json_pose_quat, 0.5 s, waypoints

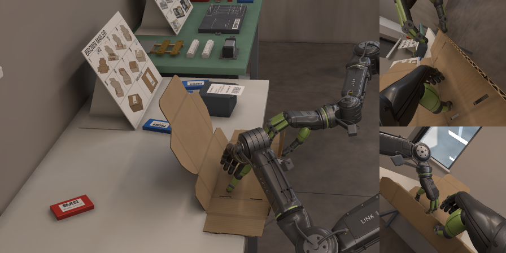R 466 -3 883, 57 35 -75, 63 40 67, 44, tips 16 15 125, 21 74 125, 4 74 125, -13 75 122, -28 77 109. L 557 103 818, 43 3 -90, -17 98 -4, 60, tips 14 -9 124, 21 -85 125, 4 -84 125, -13 -85 121, -28 -87 109. Base. Camera 90 1480 1724, 35 -82 -45, -93 -37 -4
{"right": {"position": [0.466, -0.003, 0.883], "rotation": [0.175, 0.452, 0.818, 0.310], "gripper": 0.044, "thumb": [0.016, 0.015, 0.125], "index": [0.021, 0.074, 0.125], "middle": [0.004, 0.074, 0.125], "ring": [-0.013, 0.075, 0.122], "little": [-0.028, 0.077, 0.109]}, "left": {"position": [0.557, 0.103, 0.818], "rotation": [0.218, -0.087, 0.972, -0.003], "gripper": 0.060, "thumb": [0.014, -0.009, 0.124], "index": [0.021, -0.085, 0.125], "middle": [0.004, -0.084, 0.125], "ring": [-0.013, -0.085, 0.121], "little": [-0.028, -0.087, 0.109]}, "base": [0.000, 0.000, 0.000]}

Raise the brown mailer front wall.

{"right": {"position": [0.521, 0.004, 0.861], "rotation": [0.180, 0.551, 0.777, 0.243], "gripper": 0.021, "thumb": [0.014, 0.027, 0.123], "little": [-0.028, 0.076, 0.109]}, "left": {"position": [0.555, 0.103, 0.803], "rotation": [0.205, -0.083, 0.975, -0.003], "gripper": 0.059, "thumb": [0.025, -0.011, 0.125], "index": [0.024, -0.086, 0.126], "middle": [0.004, -0.085, 0.125], "ring": [-0.013, -0.084, 0.121]}, "base": [0.000, 0.000, 0.001]}
